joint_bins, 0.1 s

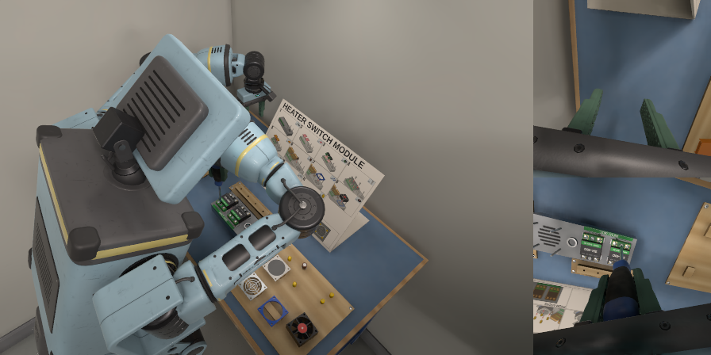R joints 125 2 -76 108 -80 99 -107, 333 66 200, 5 4 -100, -56 83 1, 29. L joints 124 43 -95 75 96 -92 122, 600 317 126, 1 0 -100, -100 0 -1, 51. Torso joints 416. Base. Camera 79 -553 973, 36 53 -76, 85 -53 4

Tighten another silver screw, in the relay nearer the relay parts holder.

130 129 126 127 131 126 172 0 128 128 128 128 128 128 128 117 128 128 128 128
